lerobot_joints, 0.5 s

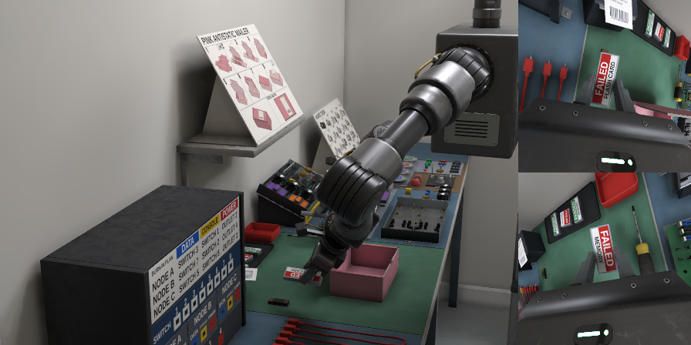R joints 42 45 -81 108 -20 -43 111, 513 -175 115, 55 33 -76, 6 -93 -36, 35. L joints 39 61 -103 123 16 -46 97, 395 269 110, 59 -26 -77, 6 -93 36, 34. Torso joints 927. Base. Camera -169 1807 814, 39 -88 -27, -91 -40 -1
{"right_j1.pos": 42.4, "right_j2.pos": 44.5, "right_j3.pos": -80.8, "right_j4.pos": 107.9, "right_j5.pos": -19.7, "right_j6.pos": -42.8, "right_j7.pos": 110.9, "right_grip.pos": 32, "left_j1.pos": 39.2, "left_j2.pos": 61.3, "left_j3.pos": -102.8, "left_j4.pos": 123.3, "left_j5.pos": 15.9, "left_j6.pos": -46.1, "left_j7.pos": 97.4, "left_grip.pos": 31, "t1.pos": 927.0, "forward.pos": 0.0, "left.pos": 0.0, "turn_left.pos": 0.0}

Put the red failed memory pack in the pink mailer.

{"right_j1.pos": 32.6, "right_j2.pos": 52.0, "right_j3.pos": -84.6, "right_j4.pos": 120.3, "right_j5.pos": -2.9, "right_j6.pos": -49.3, "right_j7.pos": 98.2, "right_grip.pos": 29, "left_j1.pos": 10.6, "left_j2.pos": 43.0, "left_j3.pos": -94.4, "left_j4.pos": 132.7, "left_j5.pos": 68.9, "left_j6.pos": -58.1, "left_j7.pos": 34.2, "left_grip.pos": 28, "t1.pos": 926.6, "forward.pos": 0.0, "left.pos": 0.0, "turn_left.pos": 0.0}
